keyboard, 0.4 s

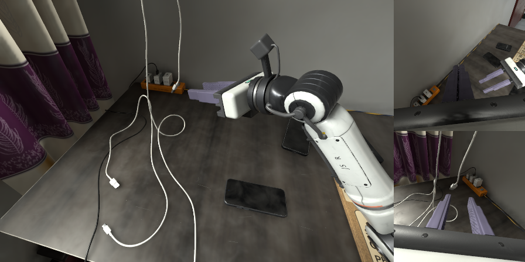R 9 249 405, -62 38 69, 74 0 67, 39. L -90 -3 451, 70 57 43, 53 0 -85, 1. Base. Head 5 44. Camera 435, 0 69 72, 100 0 0

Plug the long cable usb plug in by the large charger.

L> x1
